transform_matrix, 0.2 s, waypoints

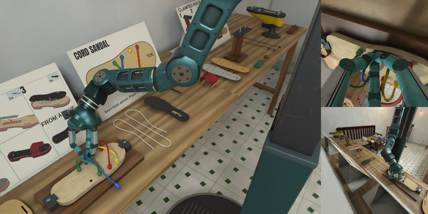R 410 245 64, -22 40 -89, -53 -81 -24, 0, tips 0 -7 155, 6 3 155, -8 4 155. Base. Camera -73 564 669, 42 -67 -62, -85 -52 -1
matrix: 0.817 -0.534 -0.216 0.410 -0.424 -0.811 0.402 0.245 -0.390 -0.237 -0.890 0.064; gripper: 0.000; thumb: 0.000 -0.007 0.155; index: 0.006 0.003 0.155; middle: -0.008 0.004 0.155
base: 0.000 0.000 0.000

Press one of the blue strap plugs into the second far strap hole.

matrix: 0.814 -0.537 -0.224 0.409 -0.428 -0.813 0.394 0.247 -0.393 -0.225 -0.892 0.068; gripper: 0.001; thumb: 0.000 0.003 0.150; index: -0.007 -0.004 0.147; middle: 0.006 -0.004 0.147
